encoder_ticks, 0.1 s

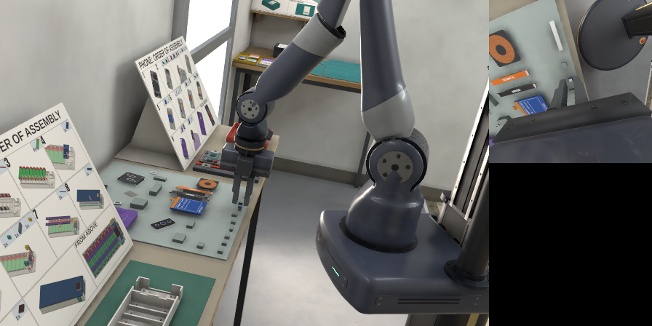R joints 30 28 118 0 33 80, 327 -156 31, 0 0 -100, -94 35 0, 15. Torso joints 525. Base. Camera 589 927 584, -21 -90 -39, -98 17 14
2392,2371,3391,2045,2428,2962,15,525,0,0,2048

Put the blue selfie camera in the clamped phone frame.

2391,2386,3392,2045,2412,2963,15,525,0,0,2048
